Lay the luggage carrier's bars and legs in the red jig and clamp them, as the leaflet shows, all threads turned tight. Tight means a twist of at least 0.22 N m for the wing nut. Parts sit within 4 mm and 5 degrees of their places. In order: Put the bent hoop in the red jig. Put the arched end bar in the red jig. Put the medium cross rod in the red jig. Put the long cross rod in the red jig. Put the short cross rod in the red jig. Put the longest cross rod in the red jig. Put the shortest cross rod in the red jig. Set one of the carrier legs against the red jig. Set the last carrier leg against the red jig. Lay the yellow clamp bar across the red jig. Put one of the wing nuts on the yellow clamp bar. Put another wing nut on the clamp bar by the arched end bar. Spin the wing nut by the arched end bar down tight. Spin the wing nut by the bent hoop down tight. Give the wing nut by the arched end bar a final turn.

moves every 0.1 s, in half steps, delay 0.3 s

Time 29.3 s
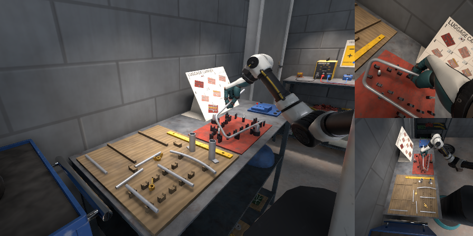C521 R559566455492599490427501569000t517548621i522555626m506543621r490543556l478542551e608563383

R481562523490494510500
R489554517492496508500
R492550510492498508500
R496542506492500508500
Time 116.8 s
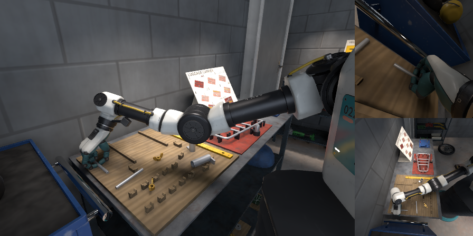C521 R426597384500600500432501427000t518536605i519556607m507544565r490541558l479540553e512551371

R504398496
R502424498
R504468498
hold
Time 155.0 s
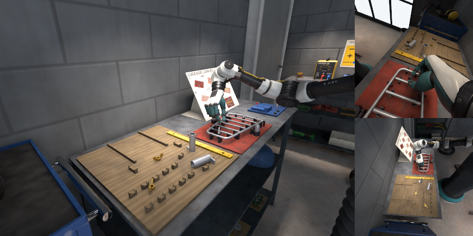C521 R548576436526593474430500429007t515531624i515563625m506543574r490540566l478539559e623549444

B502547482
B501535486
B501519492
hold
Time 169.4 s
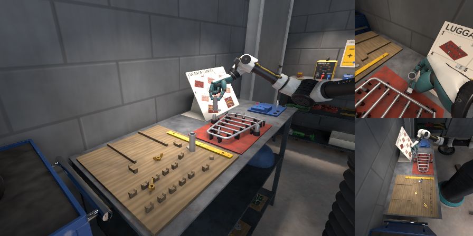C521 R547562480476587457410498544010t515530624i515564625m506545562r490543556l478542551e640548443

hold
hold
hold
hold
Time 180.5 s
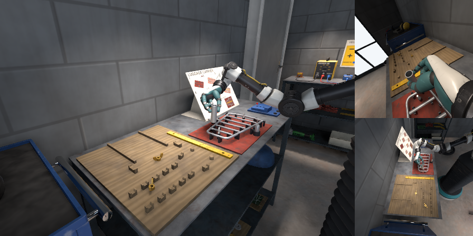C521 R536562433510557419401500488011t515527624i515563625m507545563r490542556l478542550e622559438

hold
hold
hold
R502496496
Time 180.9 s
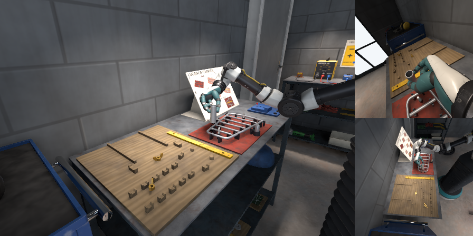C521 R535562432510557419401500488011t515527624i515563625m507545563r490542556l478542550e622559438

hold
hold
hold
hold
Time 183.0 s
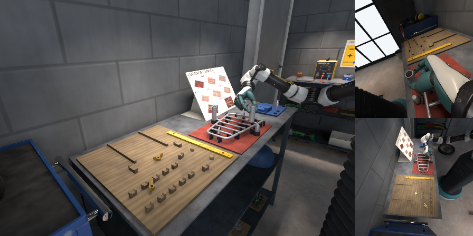C521 R579565440524558422404500471011t515528624i515563625m507545563r490542556l478542550e664562462

R502496498500498498500
hold
hold
hold
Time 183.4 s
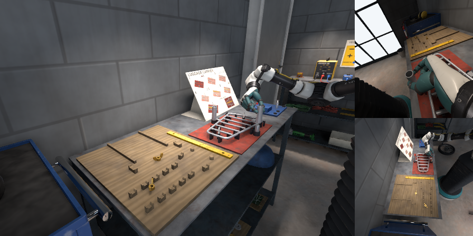C521 R588567441526558423405500468011t515528624i515563625m507545563r490542556l478542550e673556466

hold
R502500498502500502500
R502506498504500504500
R504508500506500504500
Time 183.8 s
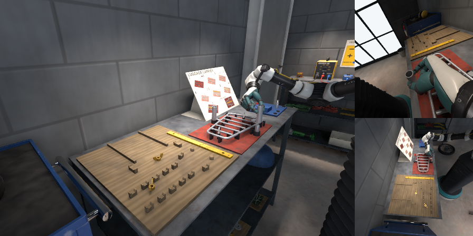C521 R588567441527557423406501467011t515528624i515563625m507545563r490542556l478542550e673557466

R504508500506500504500
Rt501511497r500501500
R502502498
R500504498
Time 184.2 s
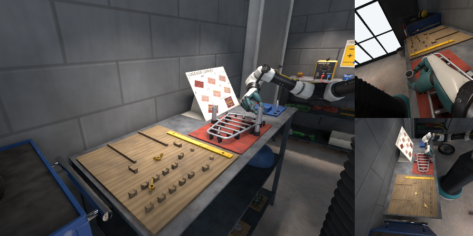C521 R588568441526560424406500467011t515528624i515563625m507545563r490542556l478542550e674557466

R500512498
R502522498
R502530498
R502532498
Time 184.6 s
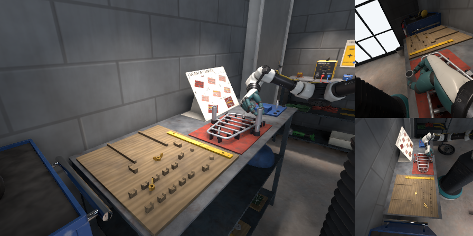C521 R588570441526561425406499467011t515528624i515563625m507545563r490543556l478542550e674557466

R502530496
R502520496
hold
hold
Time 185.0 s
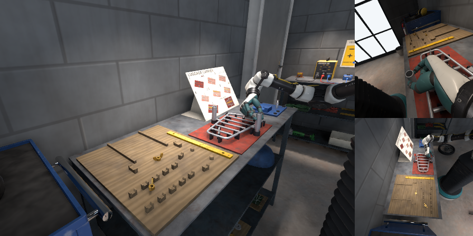C521 R588576441526561425406499467011t515528624i515563625m507545563r490543556l478542550e674560464

hold
Rt501505499i501495499
Rt501500500i500499500
Rt500498500i500502500
Rt500496500i500504500
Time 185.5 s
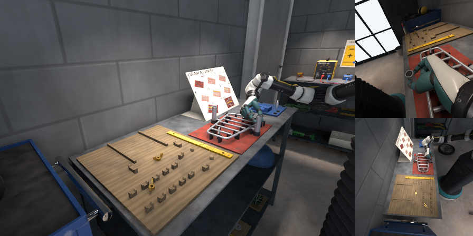C521 R588578441526561425406499467011t515528624i515563625m507545563r490543556l478542550e674561463

Rt500492500i500510500m500500502r500499502l500499501
Rt500492500i500509500m500501504r500500504l501498505
Rt500496500i500506500m500498508r500499505l500498504
Rm500498508r500499503l501498506
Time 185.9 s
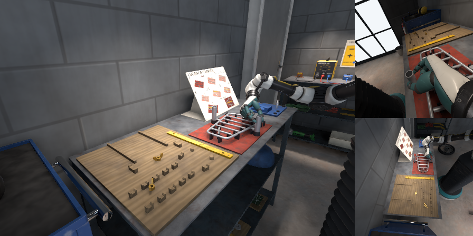C521 R588578441526561425406499467014t515526624i515565626m507545563r490543556l478542550e674561464

Rt500501500m500498506r500497504l500500503
Rm500500504r500498504l500500503
R500488502l500500502
R498470508r500500502
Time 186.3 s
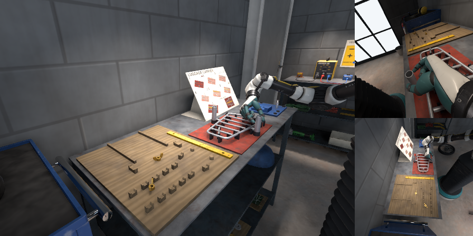C521 R588578441526561425406499467024t515519624i515574626m507544570r490542561l478540555e674561464

R496448510r500500502l501500501
R498432508l501500501
R498438504
R500464500
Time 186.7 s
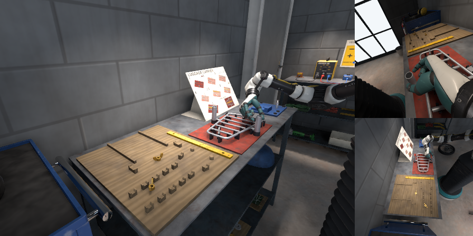C521 R588576442526561425406499467024t515520624i515574626m507543574r490540565l478539558e674560464

hold
hold
hold
hold
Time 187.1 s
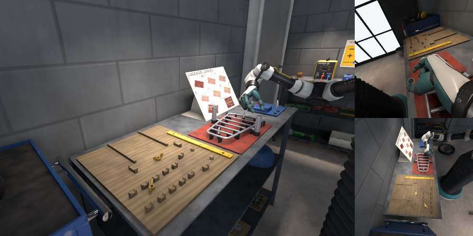C521 R587566444526561425406499467024t515520624i515574626m507543574r490540566l479539559e672556466

hold
R502498498
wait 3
B502503500
B508513500
B515527500
B522540501
B527548501
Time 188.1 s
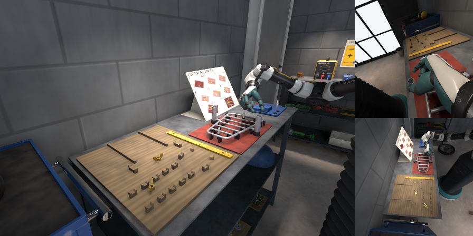C521 R587566444526561425406499467024t515520624i515574626m507543574r490540566l479539559e672556466

B528550501
B527547500
B522538500
B514524500
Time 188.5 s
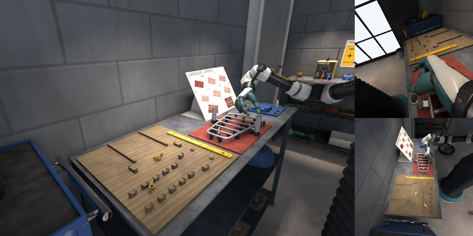C521 R576566431526561425406499467024t515520624i515574626m507543574r490540566l479539559e661556454

B506510501
hold
hold
hold
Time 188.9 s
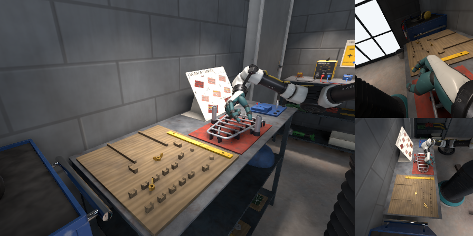C521 R562566417526561425406500467024t515520624i515574626m507543574r490540566l479539559e649556440

hold
hold
hold
hold
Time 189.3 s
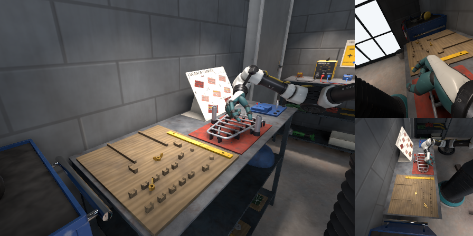C521 R564567418526561425406499467024t515520624i515574626m507543574r490540566l479539559e648556440

hold
R502496498t500499500i500502500
Rt499492501i499510501
Rt499480501i499522500
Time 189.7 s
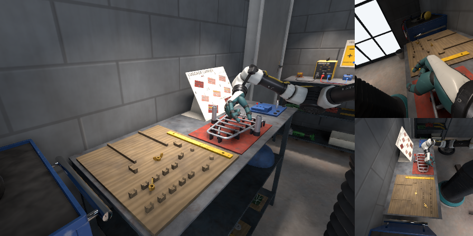C521 R563566417526561425406499467024t515520624i515574626m507543574r490540566l479539559e648556440

Rt500472499i500524499
Rt501475498i501522497
hold
hold
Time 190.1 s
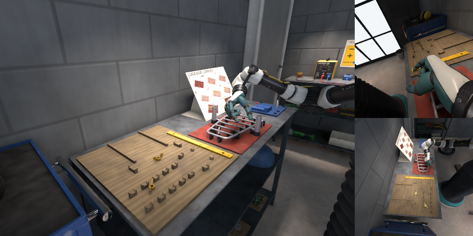C521 R563566417526561425406499467030t515516625i515580626m507544574r490540566l479539559e648556440

hold
R498498496502498502500t500502500i500499500
R478502497512494505500t500515501i500488502
R456504498523488511500t500516500
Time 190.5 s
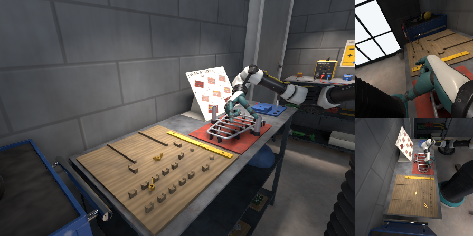C521 R563566417526561425406499467071t515488623i515606624m507544574r490540566l479539559e648556440

R442506497529484515500t500515496i500485496
R438506495531482515500t500512489i500488491
R440508495533482514500t500512484i500487484
R442508497533482516500t500510486i501489486
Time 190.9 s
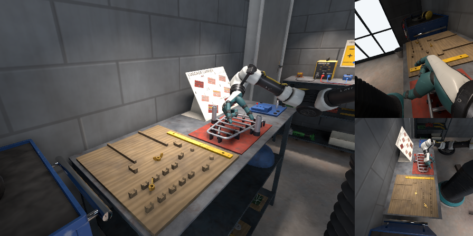C521 R559567418526567430407499463055t516500624i515596625m507544574r490540566l479539559e641560437

R444510497531482517500t500509492i501490491
R442514497531482517500t500503497i500497497
R442518495529482519500t501505499i501495499
R442522497529482521500t500501499i500498499r500500499
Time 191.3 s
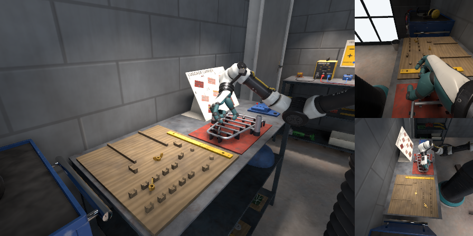C521 R547570418526582449412498452031t516515609i516579611m507544574r490540566l479539559e621565427

R444524497529484521500t500503500i500497500r500501500
R446528497529484521500t500501500i500499500
R446530497529482521500
R446532497527482523500i500498500
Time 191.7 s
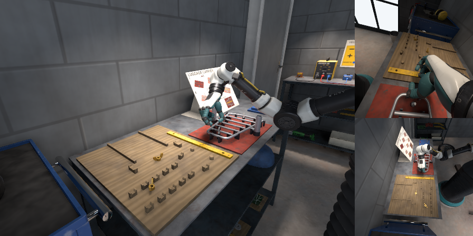C521 R535575419521593468419498441022t516521606i517573607m507544574r490540566l479539559e607564417

R446530497527484523500t500499500i500500501
R450530498525486521500t500501500i500500501
R466518498517490513500i500501500
R484506497508494508500
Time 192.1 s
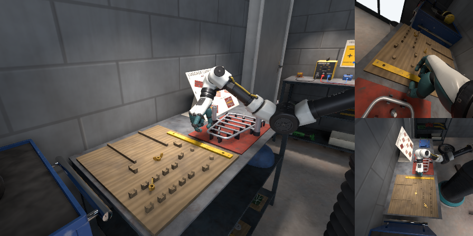C521 R523581419510599488427499432021t516522606i517571607m507544574r490541566l479539559e598564408

R498498498
hold
hold
hold
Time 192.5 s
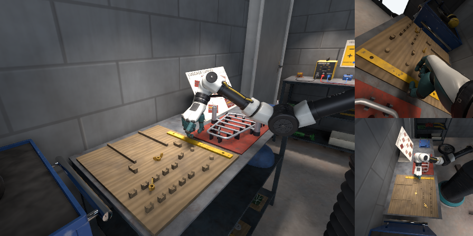C521 R515586420501600500432500427020t516523606i517572608m507544574r490541566l479539559e594563403

R502516498
R504534498500502502500
R504544498
R502538498
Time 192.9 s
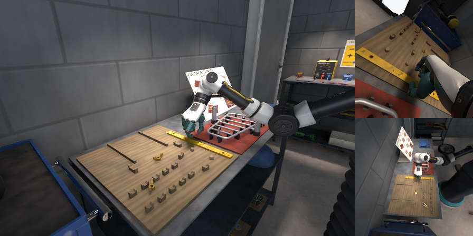C521 R515586420500600500432500427020t516523606i517572608m507544574r490541566l479539559e595563403

R502530498
R502522498
R502512498
hold
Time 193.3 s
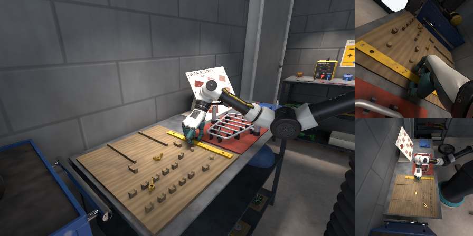C521 R515595420499600500432500427020t516523606i517572608m507544574r490541566l479539559e597566403

hold
hold
Rt501505500i500496501
hold
hold
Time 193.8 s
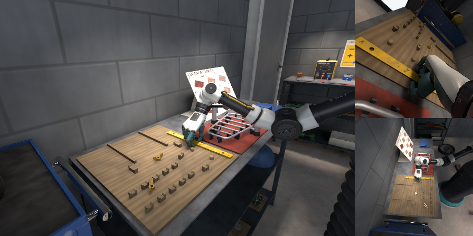C521 R515597420499600500432499427020t516523606i517571607m507544574r490541566l479539559e597567402

Ri500496501
Rt500497501i501496501
Rt500496500i501496500
Ri501496500
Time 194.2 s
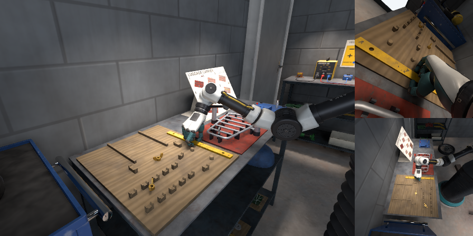C521 R515597420499600500432499427014t517527606i517568607m507544574r490541566l479539559e597567402

Ri500496500
Ri500496501
Rt500503500i500498500r500500499
Rt500510498i501493497m500500497r500500497l500500498
Rt501516495i502488493
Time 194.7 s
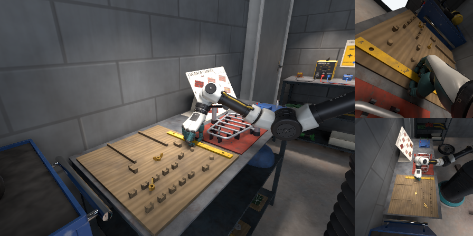C521 R515597420499600500432499427015t517524606i518564607m507544574r490541566l479539559e597567402

Rt502515494i503486492m500500497r500500497l501500497
Rt502516494i503484492m500500497r500500497
Rm500500497l501501498
Rt501515493i502483491m500500497r500500497l500500498
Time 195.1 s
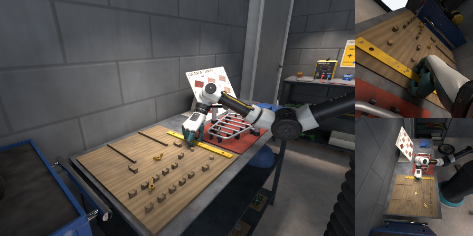C521 R515597420499600500432499427011t517527606i518563607m507544572r490541564l479540558e597567402

Rm500500497l500500498
hold
Rm500500497r500501497l500501498
R506502496
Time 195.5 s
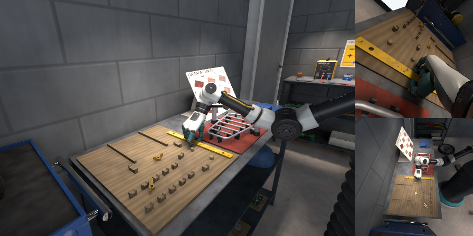C521 R515597420499600500432499427010t518529607i520563608m507544569r490540561l479540555e597567402

R506494496t500515492i495483490m500500497l500501498
R506482498500500498500
R506462508500506500500m500501498r500501498l500501498
R511442518500516500500
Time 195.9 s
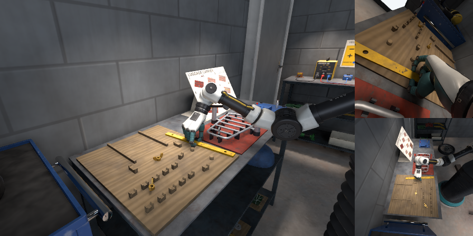C521 R515596420499600500431499428009t519529607i526562608m507544565r490541558l478541553e597567402

R519436529500528500500
R526438537500536500500
R528444541500538500500
R526448543502540500500
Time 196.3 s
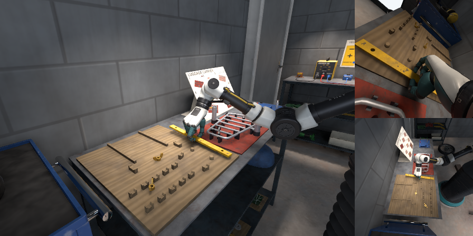C521 R517590422500600500426500432010t518529607i519563609m507545563r490542556l478542551e598567404

R528452543502540500500
R528452541500540500500
R532456539500540500500
R534460538500540500500
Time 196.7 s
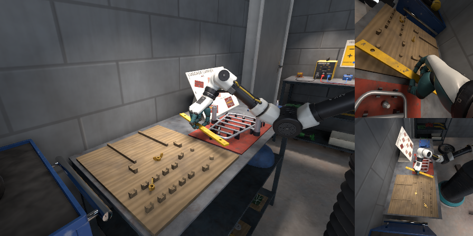C521 R522581431500600500411500454010t518529607i519563609m507545563r490542556l478542551e604568410

R536466536500540500500
R540472534500540500500
R544478532500540500500
R548484532500540500500
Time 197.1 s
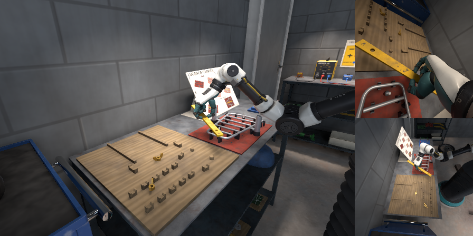C521 R527574438500600500403500476010t518529607i519563609m507545563r490542556l478542551e609568415

R549488530500540500500
R553494528500540500500
R555500523500538498500t503515492i502482489r499501500
R559504521502540498500
